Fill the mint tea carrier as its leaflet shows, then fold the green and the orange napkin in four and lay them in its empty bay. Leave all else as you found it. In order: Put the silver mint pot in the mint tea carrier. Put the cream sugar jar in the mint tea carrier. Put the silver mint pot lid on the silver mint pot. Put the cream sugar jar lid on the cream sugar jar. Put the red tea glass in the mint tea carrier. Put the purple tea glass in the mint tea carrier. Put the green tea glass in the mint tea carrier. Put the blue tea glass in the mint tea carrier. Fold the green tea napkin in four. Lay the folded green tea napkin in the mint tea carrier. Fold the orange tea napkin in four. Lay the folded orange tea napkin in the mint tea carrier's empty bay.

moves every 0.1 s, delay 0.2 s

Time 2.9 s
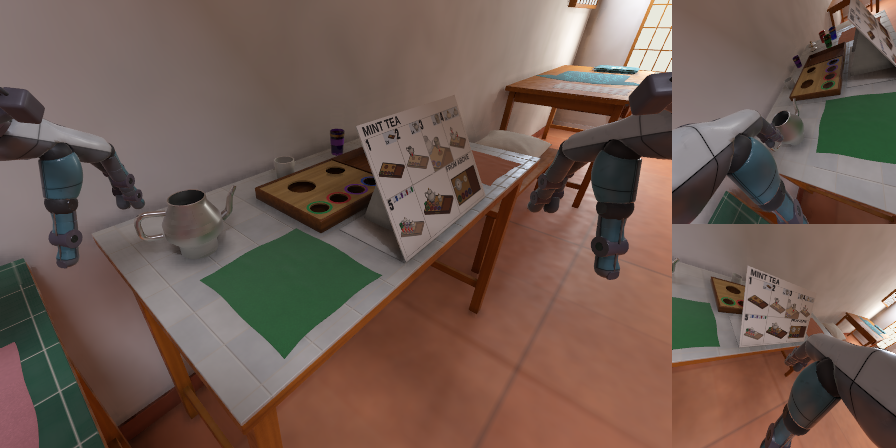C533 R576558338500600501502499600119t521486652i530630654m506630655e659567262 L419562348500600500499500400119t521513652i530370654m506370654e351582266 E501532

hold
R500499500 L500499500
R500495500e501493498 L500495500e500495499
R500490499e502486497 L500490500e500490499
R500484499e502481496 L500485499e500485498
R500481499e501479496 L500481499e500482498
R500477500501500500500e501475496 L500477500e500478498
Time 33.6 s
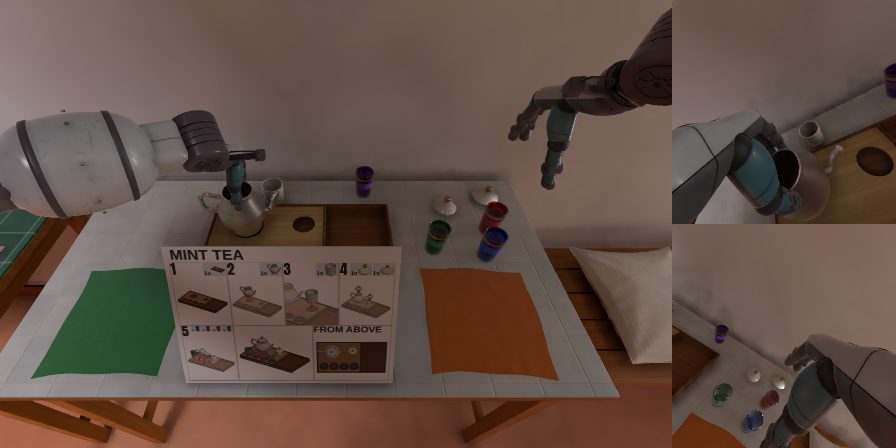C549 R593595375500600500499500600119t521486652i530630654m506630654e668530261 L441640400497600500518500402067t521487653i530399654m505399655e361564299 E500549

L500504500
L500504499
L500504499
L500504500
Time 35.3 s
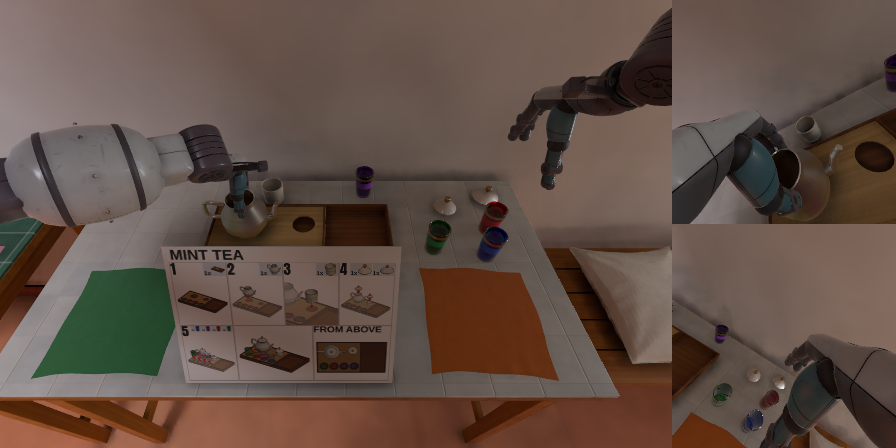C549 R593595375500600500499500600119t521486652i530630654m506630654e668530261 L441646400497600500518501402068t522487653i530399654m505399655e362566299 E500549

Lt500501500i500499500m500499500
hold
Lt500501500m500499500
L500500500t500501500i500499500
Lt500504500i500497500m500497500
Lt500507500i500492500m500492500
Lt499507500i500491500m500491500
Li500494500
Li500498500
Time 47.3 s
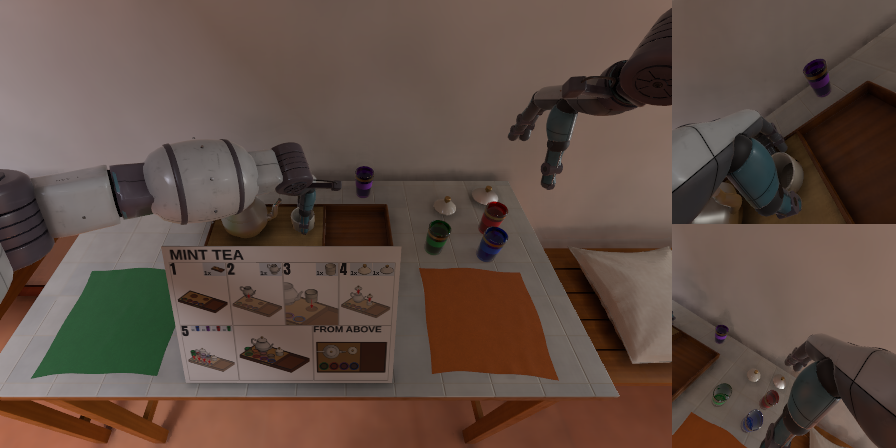C549 R593595375500600500499500600119t521486652i530630654m506630654e668530261 L481666403496599488501488401076t521491654i530395654m505395654e391579319 E500549

hold
R504509509t500501500i500499500m500499500 L499487500
R508519520t500504501i500496501m500495500 L498472499
R511528529t500508501i500493501m500492500 L494458499e487479499
R513533535t500510501i500491501m500490500 L490453496500500500500t500499500i500503500m500502500e483475497
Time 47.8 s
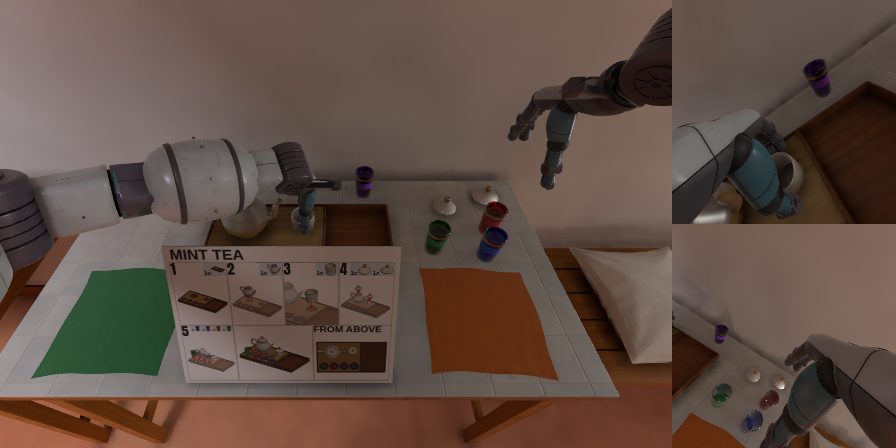C549 R594597378500600500499500600119t521487652i530628654m506630654e667530264 L480662403496599489501489401076t521490653i530394654m506394654e389577319 E500549

R515536538t500511500i500490500m500489500 L482451493500499500500i500502500m500501500e477474492
R515536538t500510500i500490500m500489500 L474454489500499499500t500494500i500505500m500502500e472476487
R515536537t500510500i500490500m500489500 L466460486500498499500t500498500i500501500m500502500e466479481
R515536538t500511500i500490500m500489500 L460467483501498500500t500497500i500503500e464482476
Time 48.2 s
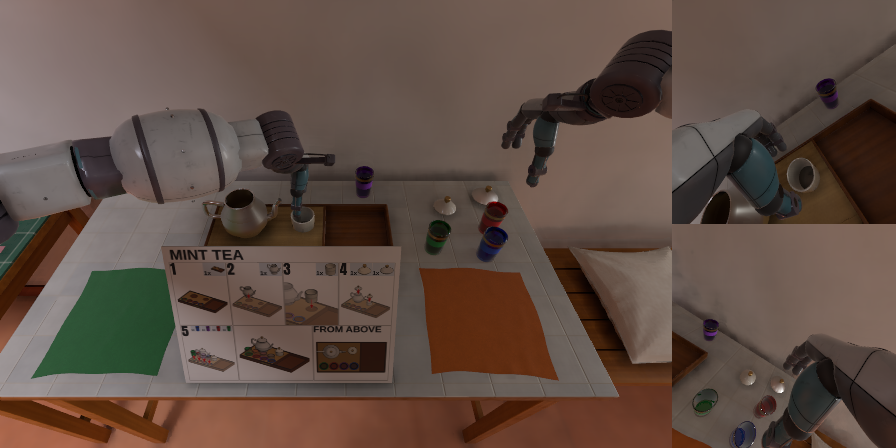C549 R599611393500600499499501600097t522500653i530616655m506617654e662532275 L475643401496599490501490401074t521490653i530396654m506395654e379567315 E500549

R515536538t500511500i500489500m500489500 L456473481501498500500t500501500i500499500e463484471
R515536539t500511500i500490500m500489500 L454477481e462485466
R515537538t500510500i500489500m500489500 L452481480500499499500e463487463
R515537538t500510500i500489500m500489500 L451483480500498500500e465487462
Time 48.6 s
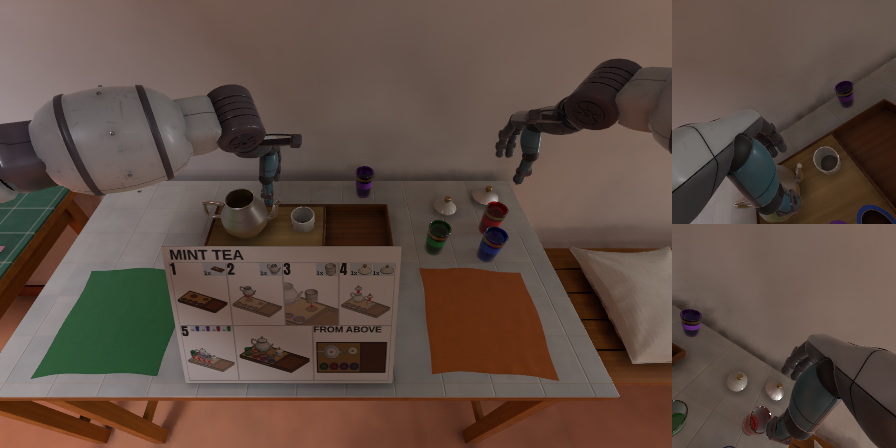C549 R605626409500600499499501600070t522513653i530603655m506603654e655536288 L458629393497600492504492400069t522487654i529398654m506396654e364560303 E500549

R514538537t500509500i500489500m500489500 L451483480500498500500e467487460
R514538536t500509500i500495500m500495500 L452482480501498500500e469487459
R513541532t500502500i500496500m500497500 L452483480
R511543527t500502500m500499500 L452483479500499499500
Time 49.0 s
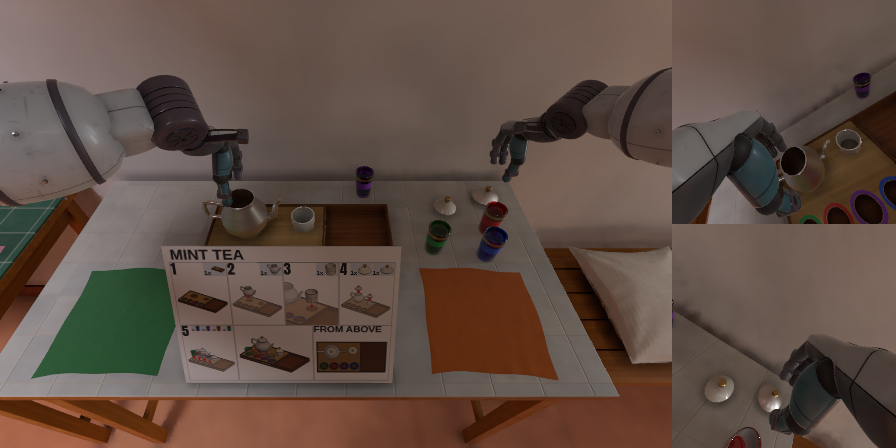C549 R611642425500600499499501600045t522524653i530590655m506589655e645543301 L437621385498600494506494400070t522487654i530397654m506397654e349555286 E500549

R508536518i500497500e480523518 L452481480501498499500
R505527509t500505499i500495499m500497499 L452482480
R502515504502501499500t500502500i500500499m500499500 L453482479501498500500
Ri500501500 L452483479501498499500
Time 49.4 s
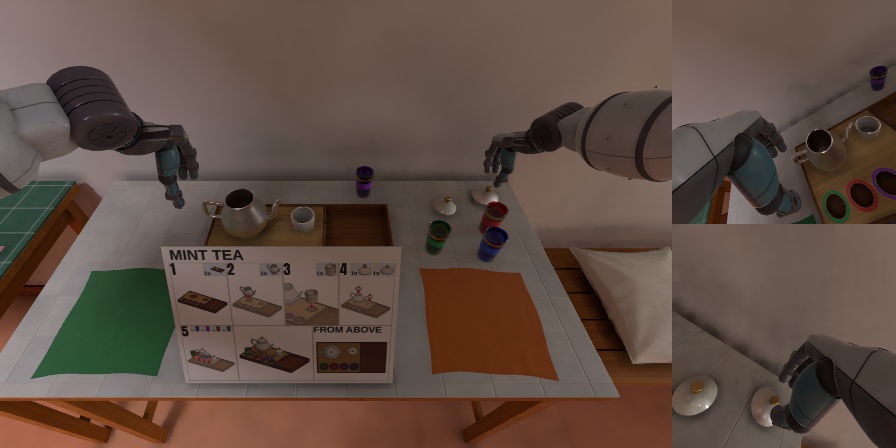C549 R615658435500600499499501600039t522527653i530587655m506588654e637553309 L417614376498600496508496400070t522487654i530397654m506397654e339550266 E500549

R500501500 L452483479501498499500
Rm500501500 L451482480
L452483480501498500500
L452483481
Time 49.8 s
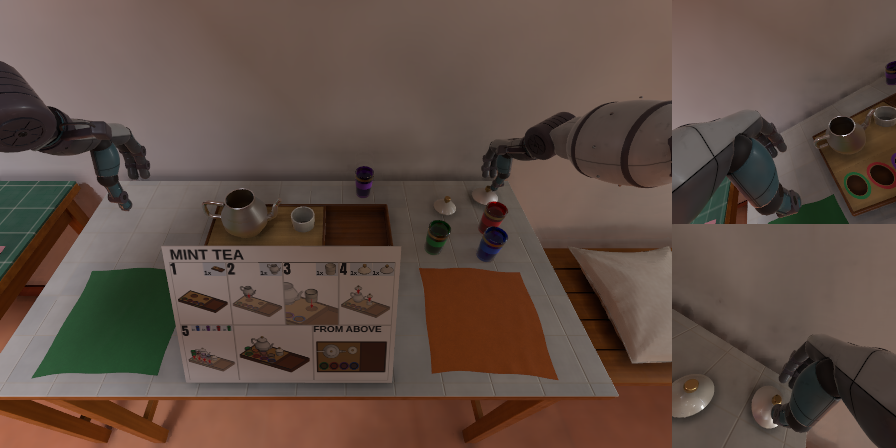C549 R615661436500600500500500600037t522529653i530587655m506587654e636555310 L397606368499600498511498401070t522487654i530397654m506397654e332546246 E500549

L453483481501498500500
L455483481501498499500
L463486484
L473490489
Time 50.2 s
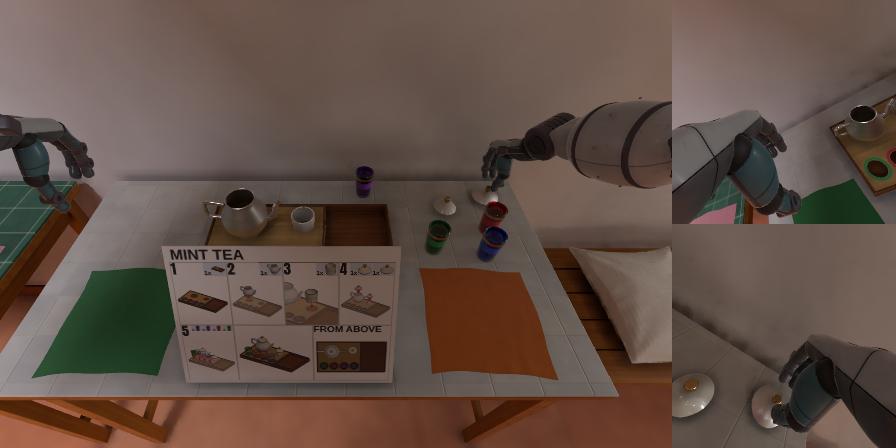C549 R615661436500600500500500600038t522529653i530587655m506587654e636555309 L376599359499600499513499401070t522487654i530397654m506397654e330542227 E500549

L486496495
L495499499
hold
hold
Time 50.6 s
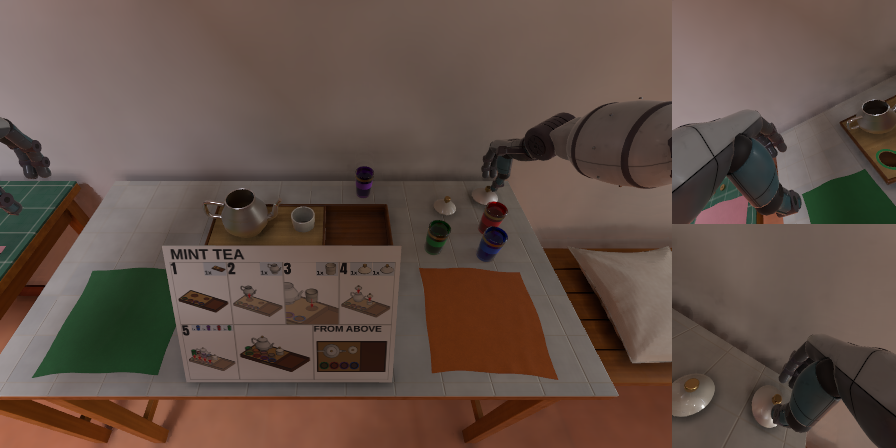C549 R616661436500600500500500600038t522529653i530587655m506587654e636555310 L367595355500600500514500401070t522487654i530397654m506397654e330541221 E500549

hold
hold
hold
R500508500
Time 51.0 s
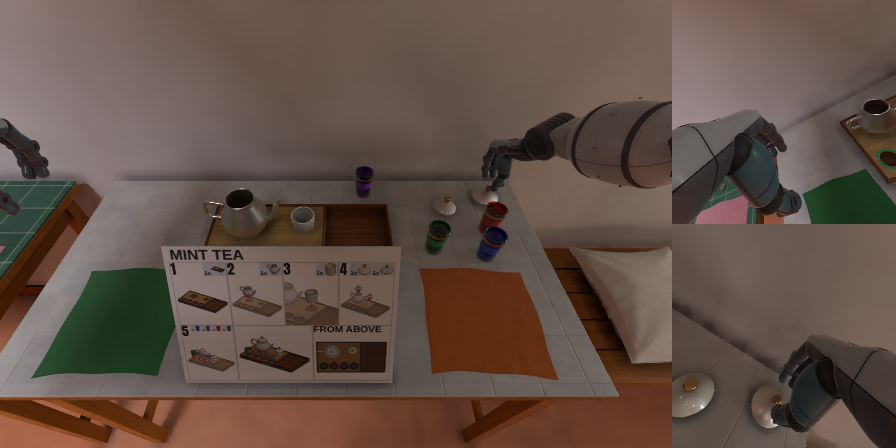C549 R615661436500600500500500600038t522529653i530587655m506587654e636555309 L367595355500600500514500401070t522487654i530397654m506397654e330541221 E500549

R500516500
R500520500
R500516500
R500508500
